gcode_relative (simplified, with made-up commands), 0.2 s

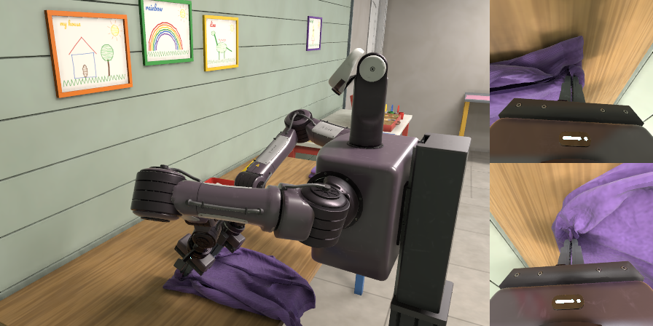R 517 -28 808, 51 18 -84, -85 -1 -52, 3. L 525 90 812, 52 -17 -84, 85 1 53, 3. Base. Camera -161 885 1486, 49 -81 -31, -86 -52 0

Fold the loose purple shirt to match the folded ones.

T1 G91 G1 X-1.4 Y0.4 Z2.9 A0.1 B-0.2 C0.0 S15.8
T2 G91 G1 X-1.7 Y-0.1 Z1.5 A0.0 B0.0 C0.0 S15.5
